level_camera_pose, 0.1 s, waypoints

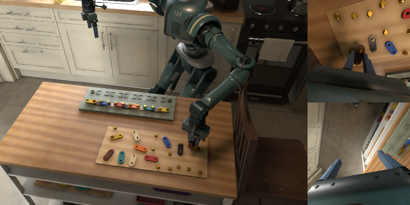R -345 774 1357, 0 100 0, 46 0 -89, 110. L 178 968 723, 0 100 0, -83 0 56, 25. Base. Camera 1043, 0 71 71, 100 0 0
R414694589500600500546500411110 L545742431500600500417500556025 B500500500

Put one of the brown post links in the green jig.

L535742453501600503437499577000
